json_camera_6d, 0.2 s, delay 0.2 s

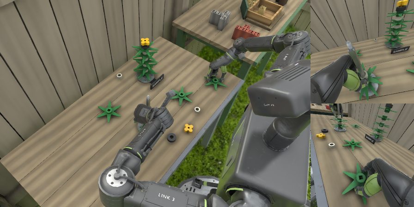R 323 -123 1297, -5 88 48, -100 -6 1, 28, tips 16 16 124, 15 74 125, 6 44 66, -10 41 58, -21 40 52. L -29 50 1044, 16 27 95, 88 40 -26, 14, tips 15 -27 124, 15 -68 125, 7 -43 68, -10 -42 60, -21 -40 55. Base. Camera 1730, 2 -60 -80
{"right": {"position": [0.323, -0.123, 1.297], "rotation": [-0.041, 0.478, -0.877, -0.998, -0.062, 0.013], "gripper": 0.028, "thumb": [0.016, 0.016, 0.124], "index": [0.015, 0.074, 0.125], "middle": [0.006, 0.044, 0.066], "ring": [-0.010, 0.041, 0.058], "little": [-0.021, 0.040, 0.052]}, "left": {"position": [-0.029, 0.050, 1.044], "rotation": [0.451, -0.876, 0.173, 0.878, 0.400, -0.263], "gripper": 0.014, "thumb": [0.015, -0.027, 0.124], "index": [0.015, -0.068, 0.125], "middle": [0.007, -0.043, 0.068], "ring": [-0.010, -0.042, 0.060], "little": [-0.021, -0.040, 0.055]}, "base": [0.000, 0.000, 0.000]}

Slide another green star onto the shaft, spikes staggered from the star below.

{"right": {"position": [0.323, -0.123, 1.297], "rotation": [-0.040, 0.478, -0.878, -0.998, -0.063, 0.011], "gripper": 0.013, "thumb": [0.016, 0.027, 0.123], "index": [0.016, 0.065, 0.124], "middle": [0.006, 0.045, 0.063], "ring": [-0.010, 0.041, 0.057], "little": [-0.021, 0.041, 0.051]}, "left": {"position": [-0.030, 0.050, 1.044], "rotation": [0.450, -0.876, 0.173, 0.878, 0.399, -0.263], "gripper": 0.025, "thumb": [0.015, -0.019, 0.124], "index": [0.015, -0.075, 0.125], "middle": [0.007, -0.043, 0.073], "ring": [-0.010, -0.042, 0.064], "little": [-0.021, -0.040, 0.057]}, "base": [0.000, 0.000, 0.000]}
